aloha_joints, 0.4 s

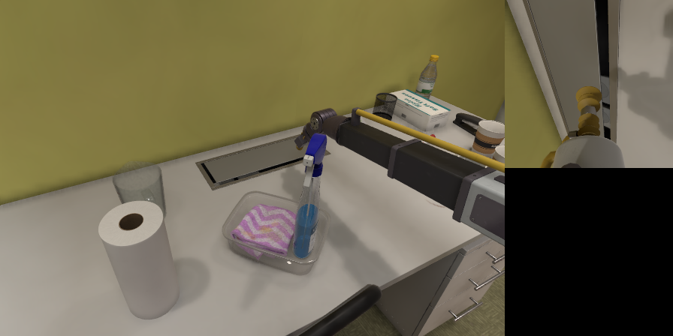R joints 89 82 151 167 0 -47 -97, 59 -901 82, 0 -58 -82, -13 81 -57, 40. Torso joints 668. Camera 650 -93 716, -36 -72 -59, -89 45 0
[1.560, 1.431, 0.151, 0.167, -0.004, -0.817, -1.690, 1.00, 0.668]

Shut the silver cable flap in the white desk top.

done
